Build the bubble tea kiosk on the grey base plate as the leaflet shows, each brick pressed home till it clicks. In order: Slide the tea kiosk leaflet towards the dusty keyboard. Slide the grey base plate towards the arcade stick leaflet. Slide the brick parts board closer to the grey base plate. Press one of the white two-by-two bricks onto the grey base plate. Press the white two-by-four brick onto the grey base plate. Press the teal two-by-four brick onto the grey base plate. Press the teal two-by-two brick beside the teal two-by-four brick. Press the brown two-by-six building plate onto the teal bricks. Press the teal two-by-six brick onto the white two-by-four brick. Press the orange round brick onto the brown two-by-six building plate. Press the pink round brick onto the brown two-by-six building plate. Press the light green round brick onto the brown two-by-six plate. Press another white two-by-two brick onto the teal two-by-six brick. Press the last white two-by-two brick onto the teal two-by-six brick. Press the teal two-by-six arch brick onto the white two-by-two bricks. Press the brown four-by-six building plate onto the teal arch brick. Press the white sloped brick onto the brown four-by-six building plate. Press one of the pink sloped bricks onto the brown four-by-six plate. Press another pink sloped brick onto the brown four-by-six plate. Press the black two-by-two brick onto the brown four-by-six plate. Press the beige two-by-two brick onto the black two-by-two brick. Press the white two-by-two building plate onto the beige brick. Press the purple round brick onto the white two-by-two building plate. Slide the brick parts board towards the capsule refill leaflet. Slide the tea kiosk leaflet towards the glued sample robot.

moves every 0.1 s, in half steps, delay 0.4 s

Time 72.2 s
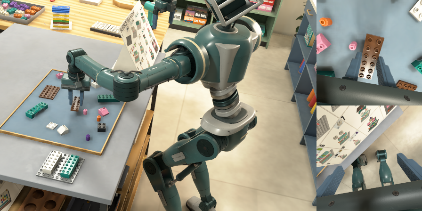C534 R531692694501600500566500575110e596647728 L447739573500600500400500498031e497676520

L513490384500510500500e561488472
L515492383500508500500e556492477
L513494384500508500500e547492484
L512500386498508500500e539492488
L512506388498508500500e526502491
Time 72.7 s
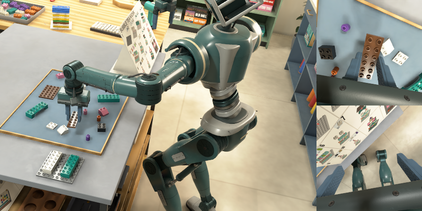C534 R531692694501600500566500575110e596647728 L450736541500600500400500507031e515669508

L512512386500508500500
L513518394500508500500
L509526420498506502500
L505528450498504502500
L501518476
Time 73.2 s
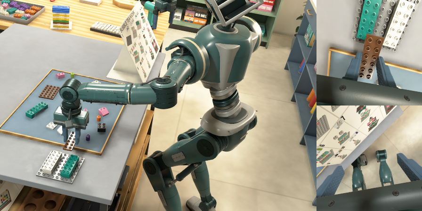C534 R531692694501600500566500575110e596647728 L454735509500600500401500514031e527668504

hold
hold
hold
hold
hold
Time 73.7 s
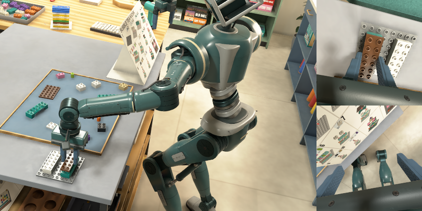C534 R531692694501600500566500575110e596647728 L455741493500600500402500518031e528670503

L500504500
L500506502
L500508502
L500510502
L500508500
L500506500
L500504500
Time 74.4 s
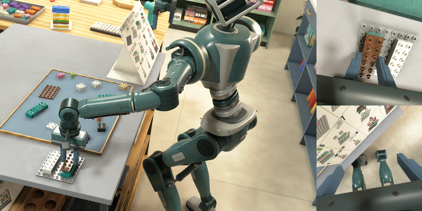C534 R531692694501600500566500575110e596647728 L455742494500600500402500518031e528670503

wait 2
L500508500
L500514500
L500518500
L500524500
L500530500
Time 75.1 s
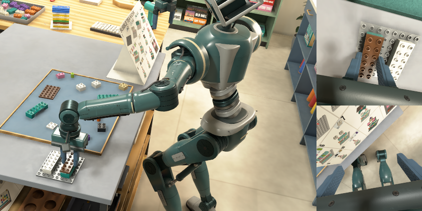C534 R531692694501600500566500575110e596647728 L455743494500600500402500518031e528670504

L500534500
L500534500
hold
hold
L500516500
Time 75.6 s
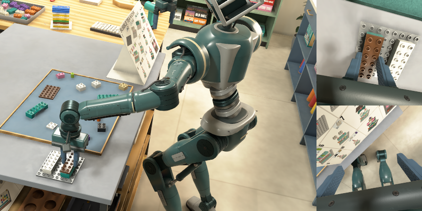C534 R532692694500600500566500575110e596647728 L455744494499600499402499518031e527670504

L500504500500500498510
L500500500500500498508
hold
hold
L500496502
L502476509500504500500e507498497
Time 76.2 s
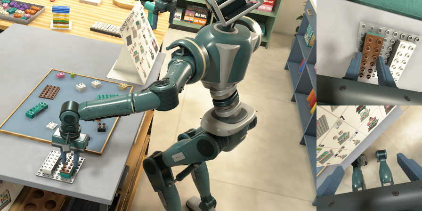C534 R531692694501600500566500575110e596647728 L455744494499600499402499518034e528670504

L506456522500508500503e517496496
L512460558500518500500
L518472594500528500500
L520482613500534500500
L523488620500536500503e506496499
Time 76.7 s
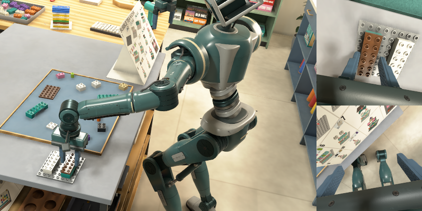C534 R531692694501600500566500575110e596647728 L455742495500600499402500519039e528670503

L523494620500538498500e498502500
L521496619502538498500e485500503
L521500619502536498500e472502506
L523506620500536498500e461508508
L523508620500536500500e450510514
